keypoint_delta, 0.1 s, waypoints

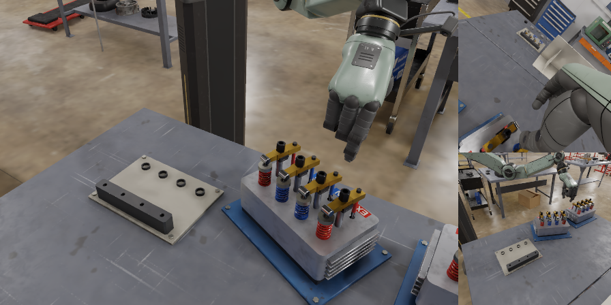R 207 397 545, -1 100 -1, -50 -1 -87, 27, tips 19 24 148, 20 88 150, 8 52 89, -13 49 79. Base. Camera 703, 0 61 79, 100 1 0

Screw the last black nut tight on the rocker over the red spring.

done
